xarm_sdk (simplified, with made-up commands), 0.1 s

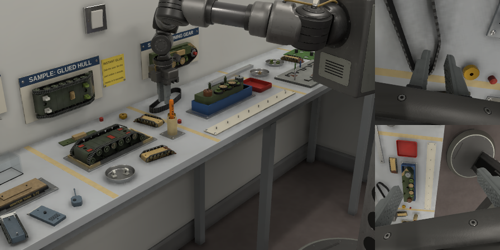R 457 -77 507, 0 0 -100, -79 -61 0, 110. L 569 455 43, 0 0 -100, -97 -26 0, 22. Base. Camera -904 1157 694, 80 -43 -42, -48 -88 -2
right.set_servo_cartesian([456.7, -77.2, 507.0, -179.9, -0.1, -52.3])
right.set_gripper_position(850)
left.set_servo_cartesian([568.5, 455.3, 42.9, -179.8, 0.1, -75.1])
left.set_gripper_position(169)
base.move(0.0, 0.0, 0.0)

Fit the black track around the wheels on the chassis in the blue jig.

right.set_servo_cartesian([456.8, -77.0, 507.0, -179.9, -0.1, -52.3])
left.set_servo_cartesian([567.4, 457.3, 27.7, -179.8, 0.2, -75.1])
